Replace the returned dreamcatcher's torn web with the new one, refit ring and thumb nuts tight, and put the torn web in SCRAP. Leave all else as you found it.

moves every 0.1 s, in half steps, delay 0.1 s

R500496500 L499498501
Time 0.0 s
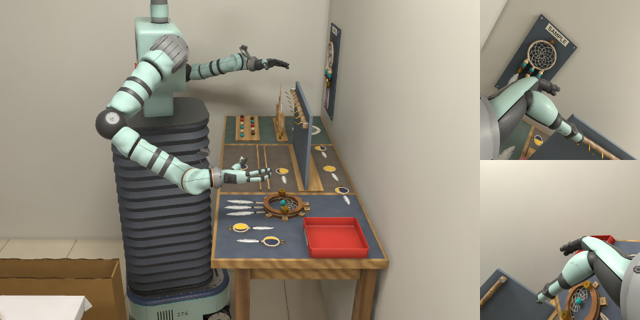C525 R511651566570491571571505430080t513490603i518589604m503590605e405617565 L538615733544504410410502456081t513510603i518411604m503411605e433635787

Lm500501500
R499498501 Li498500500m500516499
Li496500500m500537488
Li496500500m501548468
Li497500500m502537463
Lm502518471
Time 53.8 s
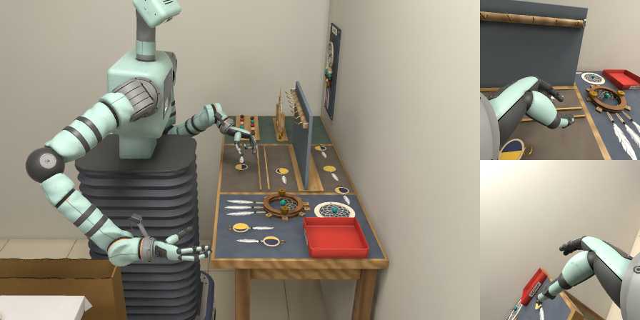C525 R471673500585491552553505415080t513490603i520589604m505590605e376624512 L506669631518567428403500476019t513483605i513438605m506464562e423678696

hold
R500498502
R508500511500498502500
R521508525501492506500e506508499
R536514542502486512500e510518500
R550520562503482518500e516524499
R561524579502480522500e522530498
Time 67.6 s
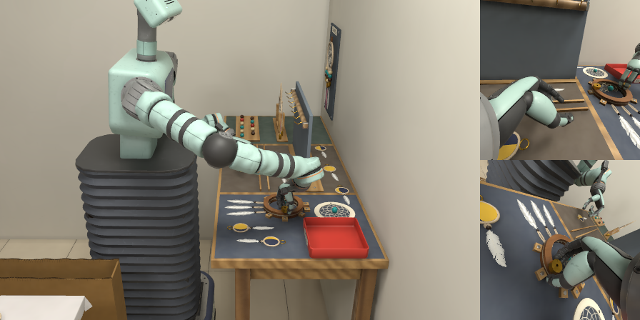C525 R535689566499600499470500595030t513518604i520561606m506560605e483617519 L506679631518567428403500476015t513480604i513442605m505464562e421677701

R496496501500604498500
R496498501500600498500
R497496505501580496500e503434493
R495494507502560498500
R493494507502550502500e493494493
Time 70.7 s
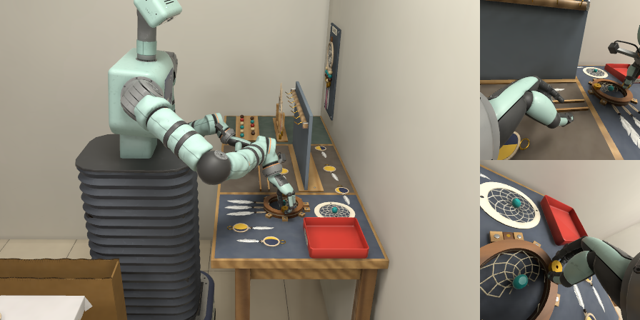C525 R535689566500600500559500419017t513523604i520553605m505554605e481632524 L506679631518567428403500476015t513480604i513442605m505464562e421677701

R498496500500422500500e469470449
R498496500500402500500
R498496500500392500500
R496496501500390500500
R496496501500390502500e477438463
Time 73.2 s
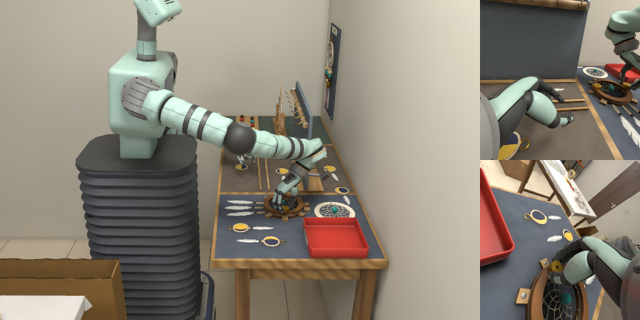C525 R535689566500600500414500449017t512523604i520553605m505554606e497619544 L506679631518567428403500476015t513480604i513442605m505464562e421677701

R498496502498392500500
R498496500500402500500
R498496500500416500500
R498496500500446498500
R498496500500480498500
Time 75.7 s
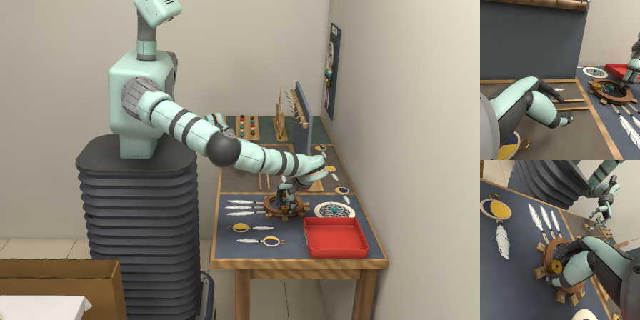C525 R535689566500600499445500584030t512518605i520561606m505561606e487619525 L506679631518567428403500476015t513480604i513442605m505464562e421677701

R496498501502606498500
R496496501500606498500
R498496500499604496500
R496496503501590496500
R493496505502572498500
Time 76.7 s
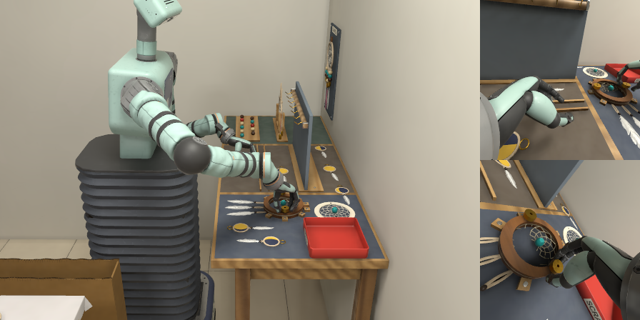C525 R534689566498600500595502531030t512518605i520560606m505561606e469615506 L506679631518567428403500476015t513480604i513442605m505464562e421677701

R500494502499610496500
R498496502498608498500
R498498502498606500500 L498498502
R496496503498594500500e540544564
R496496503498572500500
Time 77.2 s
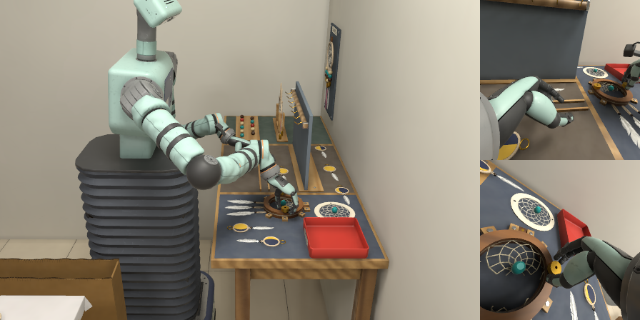C525 R535689566500600501576501435030t513518605i520560606m505561606e475632518 L506679631518567428403500476015t513480604i513442605m505464562e421677701

R496496503498540500500
hold
hold
Rt500501500i500498500m500498500
Rt500506500i500493500m500494500
R498498502
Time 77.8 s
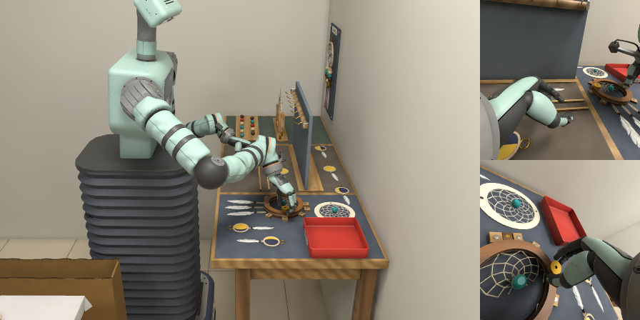C525 R535689566500600500557500418030t513518605i520560606m505561606e479636525 L506679631518567428403500476015t513480604i513442605m505464562e421677701

Rt500505500i500493500m500494500
Rt500500499i500495499m500494499
Rt500501499i500497499m500498499
Rt501509498i499495498m500496498
Rt502516496i499493498m500495497
Rt502519495i498491497m499493497
R498496500500480500500
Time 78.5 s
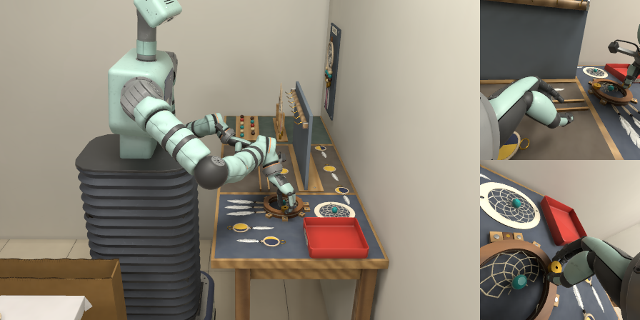C525 R535689566500600500557500418019t512522604i520553606m506554605e479636525 L506679631518567428403500476015t513480604i513442605m505464562e421677701

R498496500500450500500
R498496500500422500500
R498498500500402500500e463452438
R498496498500392500500
R498496500500390500500
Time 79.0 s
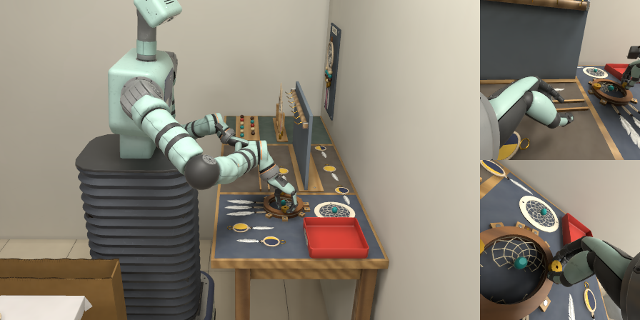C525 R535689566499600500587501451017t513523604i520554606m504553605e473629515 L506679631518567428403500476015t513480604i513442605m505464562e421677701

R498498500500390500500
R496498501500390502500e500428478
R496498501502402502500
R500496498502422500500t499515495i499490497
R502496498500432498500
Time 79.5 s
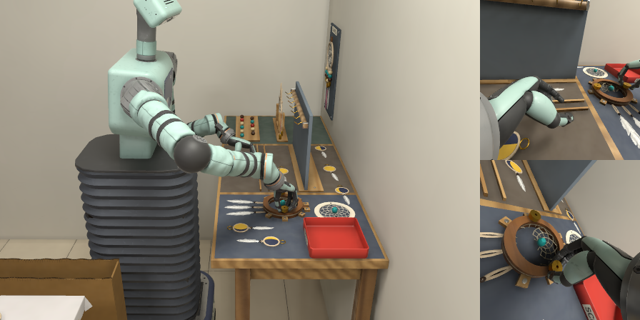C525 R534689566499600499582502557017t513524604i520554606m504553605e470612506 L506679631518567428403500476015t513480604i513442605m505464562e421677701

R504496497500428500500e510518510
R502496498500412502500
R498496500502396502500
R498496500502390502500
R500496500502390502500
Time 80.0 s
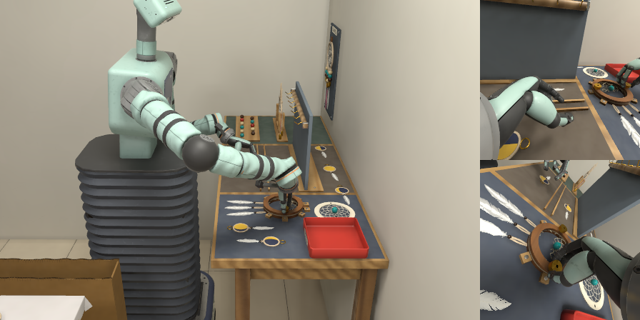C525 R535689566500600499517501598017t513524604i521554606m504554605e475617511 L506679631518567428403500476015t513480604i513442605m505464562e421677701

R498496502500392500500
R498496502498392500500
R498496500498390500500e562500587
R498496500498390500500
R498496502498390500500
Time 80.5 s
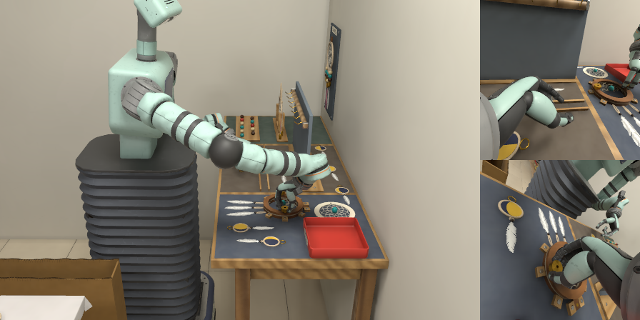C525 R535689566500600501424500565017t512524604i521553606m504554605e490621530 L506679631518567428403500476015t513480604i513442605m505464562e421677701

R498496502498390500500
R498496502498390498500e522492545
R498496502498392498500
R498494500498392500500
R498496500498392500500
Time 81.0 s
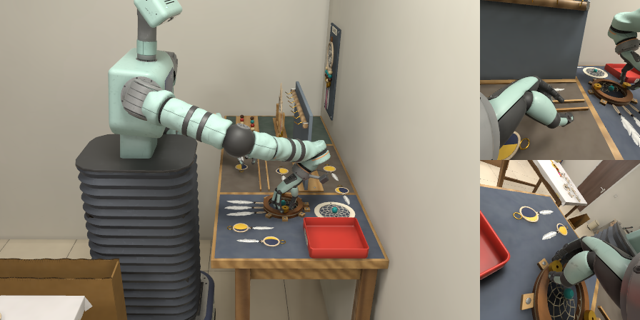C525 R535689566500600501406500466017t512524604i521553606m504554605e497620544 L506679631518567428403500476015t513480604i513442605m505464562e421677701

R498496500498392500500
R498496500500398500500e483518471
R498496500500410500500
R498496500500432498500
R498496500500468498500
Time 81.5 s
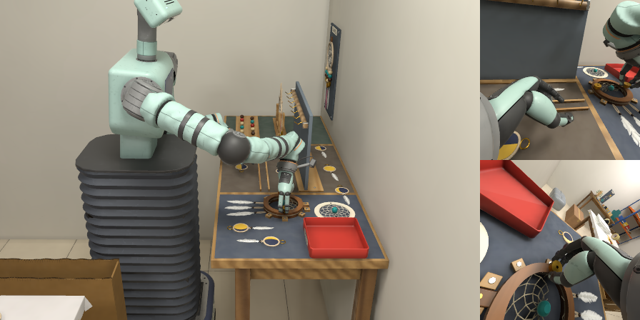C525 R535689566499600500476500403017t512524604i521553606m504554605e493625537 L506679631518567428403500476015t513480604i513442605m505464562e421677701

hold
R498496500500500500500i497490497
hold
Rt501509498i498494498m501496499
R498496500500504500500t500502500i501499500m500499500
R498496500500516500500t500499500i501501500m500501500
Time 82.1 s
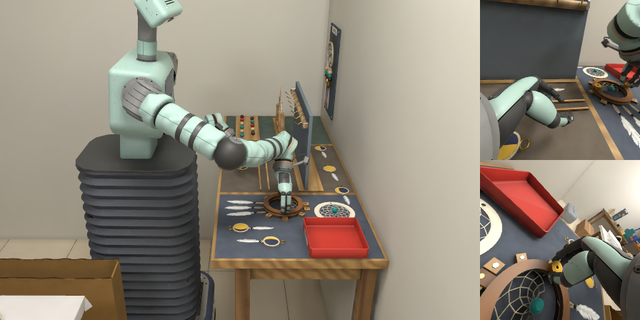C525 R535689566500600500491500400017t512523604i520553606m504554605e491627535 L506679631518567428403500476015t513480604i513442605m505464562e421677701

R498498500500544500500t500499500i501501500m499502500
R498498502500572500500t500499500i500502500m500502500
R498496502500592500500t500498500i500503500m500503500
R498496500500602500500t501496500i500507500m500504500
R498496500500606500500t501497500i499505500m501504500
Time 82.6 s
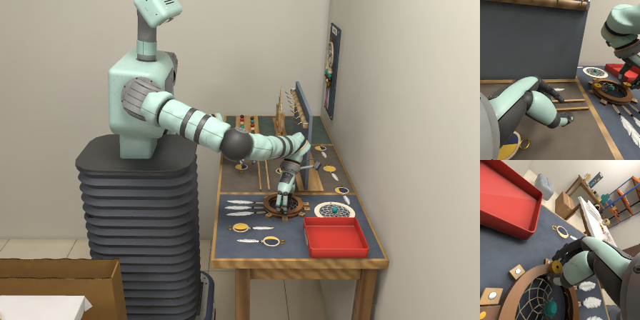C525 R535689566500600500443500418022t511521604i521556606m504557606e496621542 L506679631518567428403500476015t513480604i513442605m505464562e421677701

R498496500502608500500
R498496498502606498500
R496496499500606500500
R496496499500606500500
R498496498502606500500
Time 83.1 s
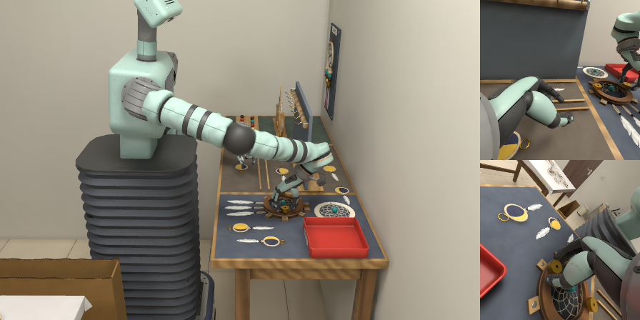C525 R535689566500600500400500497030t512518604i520561606m505561606e497619542 L506679631518567428403500476015t513480604i513442605m505464562e421677701

R498498498502606500500
R498498498500606498500
R496496501500608498500e445492420
R496496501502608498500
R496498499502606498500
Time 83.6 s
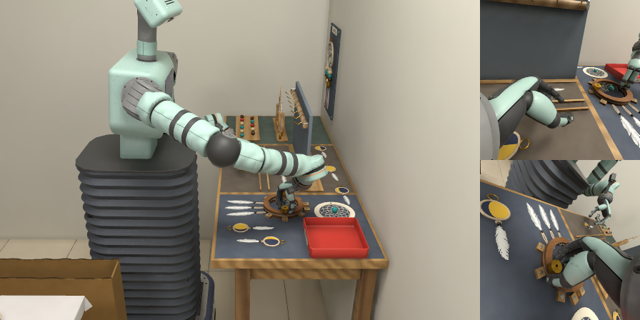C525 R535688566499600499456501590030t512518604i520561606m505561606e486618522 L506679631518567428403500476015t513480604i513442605m505464562e421677701

R496498501502604498500e447470442
R496498501500604498500
R496496503499596496500
R497494505501576496500e503436493
R495494507504560499500e504464499
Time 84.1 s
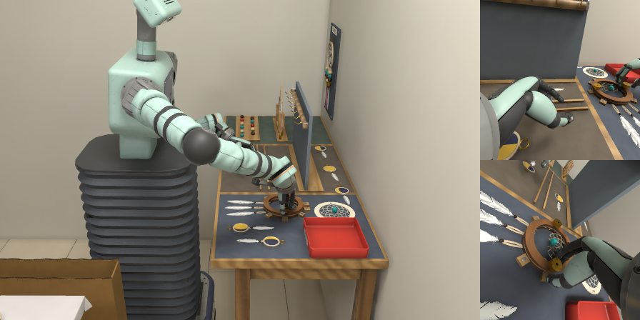C525 R535689565499600498552502586030t512518604i520561606m505561606e474608509 L506679631518567428403500476015t513480604i513442605m505464562e421677701

R493496507502554500500e484514489
R495496505500560500500e469556483
R498498500500582500500
R502496498500602498500
R502494502499610496500
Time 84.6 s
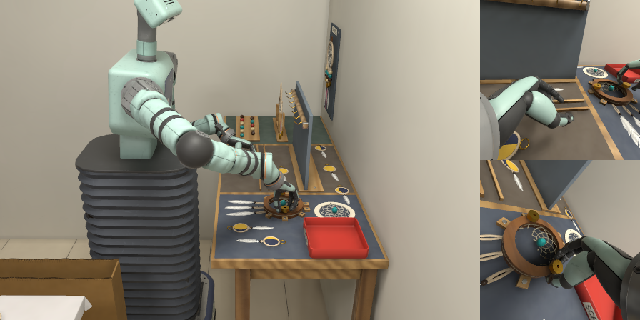C525 R534689566498600499592502539030t512518604i520561606m505561606e470613507 L506679631518567428403500476015t513480604i513442605m505464562e421677701

R501494504499610496500
R500496502500608498500
R498498502498604500500
R496498503498592500500
R496498503498572500500e535520551
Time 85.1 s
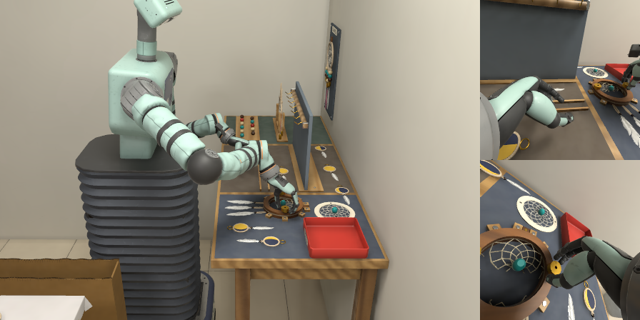C525 R535688566500600501581501441030t512518604i520561606m505561606e477629517 L506679631518567428403500476015t513480604i513442605m505464562e421677701

R496498503498538500500
R498496502
hold
hold
Rt500504500i500494499m500495499
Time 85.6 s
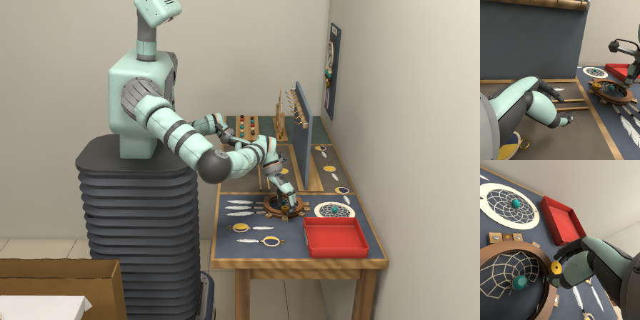C525 R535688566500600500557500418030t512518604i520561606m505561606e481631524 L506679631518567428403500476015t513480604i513442605m505464562e421677701

Rt500505500i500493499
Rt500505500m500495500
Rt500505500i500495500m500496500
Rt500499500i500496500m500496500
Rt500501500i499500500m500499500
Rt501507498i499498499m500497499
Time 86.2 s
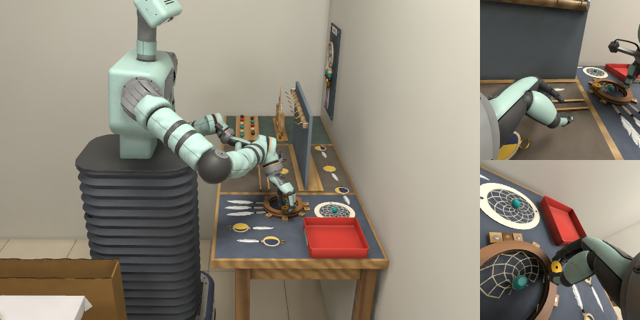C525 R535688566500600500557500418020t512521605i521553606m505555605e481631524 L506679631518567428403500476015t513480604i513442605m505464562e421677701

Rt502515496i499496498m500496498
R498498502500490500500t502518495i499493498m500494497
R498498500500460500500m500493497
R498496500500428500500i499492498
R498496500500406500500
R498498500500392500500e457450439
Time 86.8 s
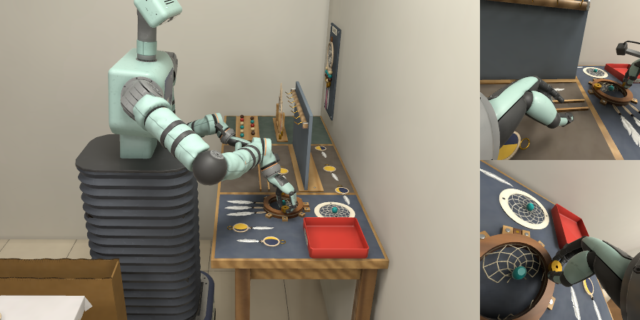C525 R535688566500600500578500438017t513524604i520554605m505554605e477629519 L506679631518567428403500476015t513480604i513442605m505464562e421677701

R498496500500386500500t500515495
R498496500500388500500
R498498500500396500500
R496498501502404502500e513430494
R498496500502418502500
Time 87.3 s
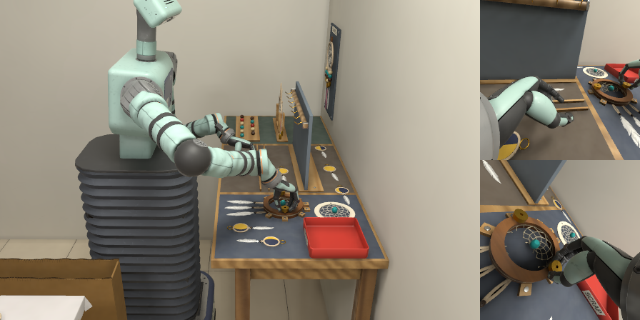C525 R534689566499600499594501535017t513524604i520554605m506554605e469615507 L506679631518567428403500476015t513480604i513442605m505464562e421677701

R502496498502432500500
R502496498500440498500e512498508
R502496500500440498500
R498496500500436502500
R498496500500434502500
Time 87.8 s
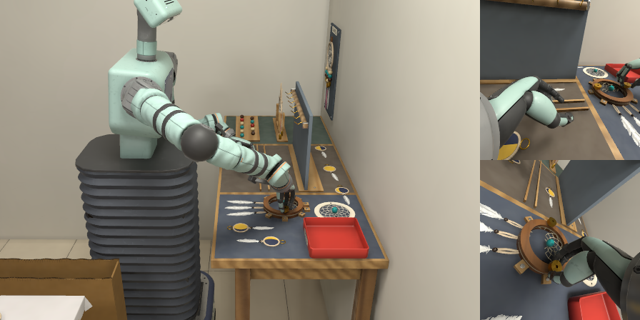C525 R535688566500600499552501586017t513524604i521554605m506554605e473608508 L506679631518567428403500476015t513480604i513442605m505464562e421677701

R498496500502434500500
R498496500500436500500
R498496502500438500500
R498496502500438500500
R498498500498438500500
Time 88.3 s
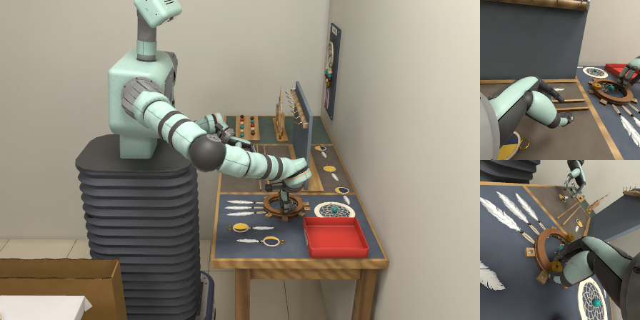C525 R535688566500600500492500600017t512525604i521554605m506555605e479617514 L506679631518567428403500476015t513480604i513442605m505464562e421677701

R500498502498438500500
R498496502498438500500
R498496500498438500500
R498498500498438500500e538498552
R498498502498436500500t502514496i498491497m499492497
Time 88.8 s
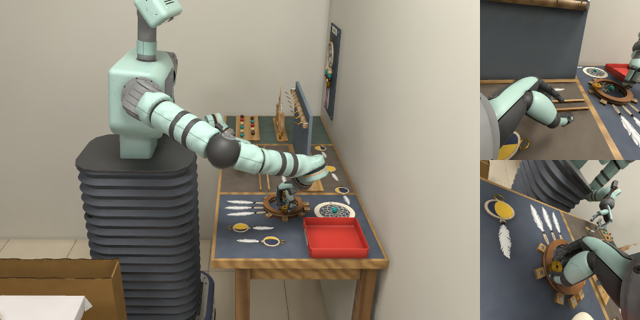C525 R535688566500600501437500577017t512525604i521554605m506555605e488620526 L506679631518567428403500476015t513480604i513442605m505464562e421677701

R498496502498436500500
R498496500498438500500
R498496500498438500500
R496498501498438498500
R496498501498438498500
